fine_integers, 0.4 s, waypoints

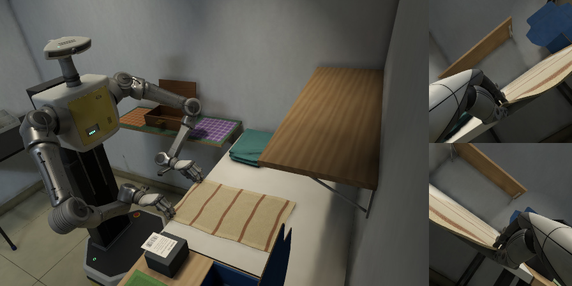R 526 -88 11, 71 0 -71, 71 0 71, 4, tips 17 38 134, 25 58 136, 7 59 136, -11 56 132. L 526 162 10, 71 0 -71, -71 1 -71, 4, tips 17 -40 135, 26 -60 136, 7 -61 136, -11 -53 132. Base. Camera 1187 -760 904, -43 74 -52, 89 45 -10
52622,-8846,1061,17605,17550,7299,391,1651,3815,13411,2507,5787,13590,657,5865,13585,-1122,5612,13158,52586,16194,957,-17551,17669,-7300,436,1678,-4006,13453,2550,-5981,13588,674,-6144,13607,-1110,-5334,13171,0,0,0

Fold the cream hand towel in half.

52656,-8910,1181,17631,17614,7169,0,1751,4328,13433,2526,5079,13426,666,5072,13524,-1122,5166,13155,52554,16175,1100,-17559,17680,-7297,0,1763,-4292,13421,2479,-5081,13443,692,-5142,13483,-1110,-5085,13128,-4,1,0
